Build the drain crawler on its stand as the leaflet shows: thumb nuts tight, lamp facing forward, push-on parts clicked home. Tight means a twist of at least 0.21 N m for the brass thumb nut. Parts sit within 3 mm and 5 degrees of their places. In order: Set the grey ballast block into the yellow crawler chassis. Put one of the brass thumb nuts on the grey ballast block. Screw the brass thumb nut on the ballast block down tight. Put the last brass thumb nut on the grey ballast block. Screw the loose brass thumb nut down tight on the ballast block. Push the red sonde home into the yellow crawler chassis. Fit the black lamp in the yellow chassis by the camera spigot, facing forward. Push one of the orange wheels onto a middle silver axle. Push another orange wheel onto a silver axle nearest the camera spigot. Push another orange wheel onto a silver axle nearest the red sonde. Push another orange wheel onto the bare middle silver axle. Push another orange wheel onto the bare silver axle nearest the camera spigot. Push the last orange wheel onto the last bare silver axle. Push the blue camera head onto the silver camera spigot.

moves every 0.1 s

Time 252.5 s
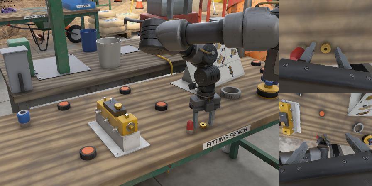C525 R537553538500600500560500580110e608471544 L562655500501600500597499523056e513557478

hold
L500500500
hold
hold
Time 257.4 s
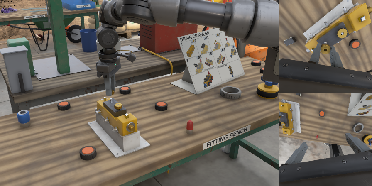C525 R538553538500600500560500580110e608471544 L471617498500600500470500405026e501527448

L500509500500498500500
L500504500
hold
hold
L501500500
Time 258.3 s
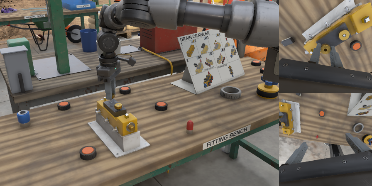C525 R538553538500600500560500580110e608472544 L472620498500600500470500404026e501530448

L500505500
L501505500
L501505500
L500505500
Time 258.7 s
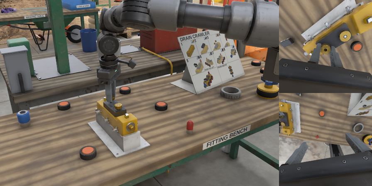C525 R538553538500600500560500580110e608472544 L472622498500600500470500404026e501531449

L500505500
L500505500
L501506500
L501508500
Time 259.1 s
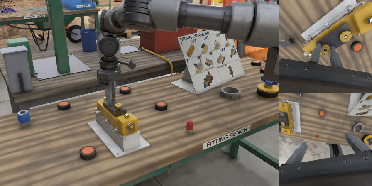C525 R538552538500600500560500580110e608471544 L471623498500600500471500404026e500532449

L499500500
L500500500
hold
hold
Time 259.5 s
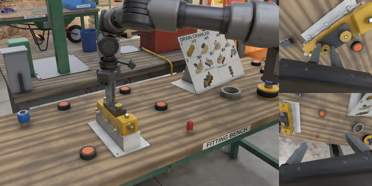C525 R538553538500600500560500580110e608472544 L471623498500600500470500404026e500532449

hold
hold
L500500500500504500500
L500500500500523500500
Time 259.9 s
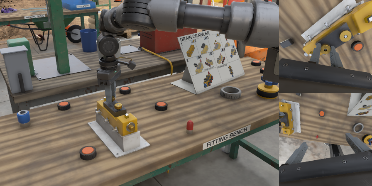C525 R538553538500600500560500580110e608471544 L471623498500600500466500406026e500532449

L501501500500543500500
L501501500500554500500
L501501500500557500500
L501501500500558500500
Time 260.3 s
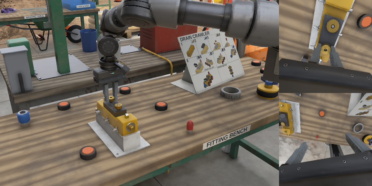C525 R538553538500600500560500580110e608471544 L471623498500600500411500454025e501529450

L501501500500558500500e500499500
L501501500500558500500
L501501500500558500500e500501501
L501501500500558500500e500502501
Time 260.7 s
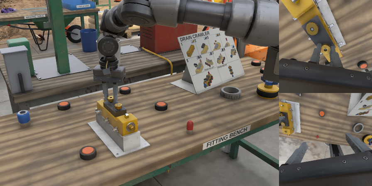C525 R538553538500600500560500580110e608471544 L471623498500600500405500532025e501528450

L501501500500558500500e500501501
L501501500500558500500e500501501
L501501500500557500500e499505499
L501501500500558500500
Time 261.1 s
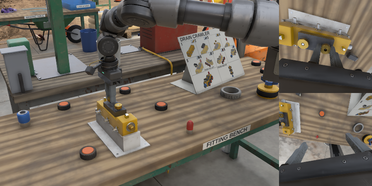C525 R538553538500600500560500580110e608472544 L471623498500600500457500590025e501528450

L501501500500558500500e500500500
L501501500500558500500e500501501
L501501500500558500500e500501501
L501501500500558500500e500501500
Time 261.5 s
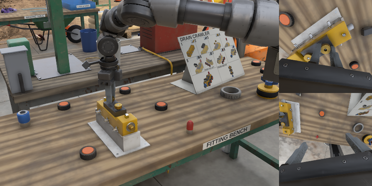C525 R538553538500600500560500580110e608471544 L471623498500600500536500593025e501528450

L501501500500558500500e500501501
L501501500500558500500e499503498
L501501500500558500500
L501501500500558500500e500500500
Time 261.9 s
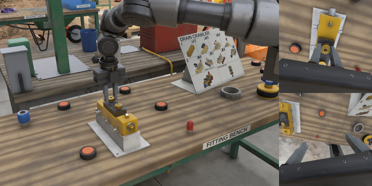C525 R538553538500600500560500580110e608471544 L471623498500600500592500538025e501528450

L501501500500558500500e500502501
L501501499500557500500e500501500
L501501499500558500500e500500500
L501501499500558500500e500500501
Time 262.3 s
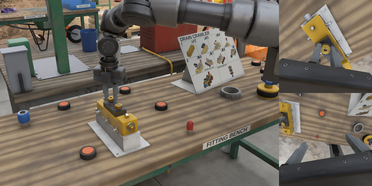C525 R538553538500600500560500580110e608472544 L471623498500600500595500470025e501528450

L501501500500555500500e500500501
L501501500500535500500
L501501500500515500500
hold
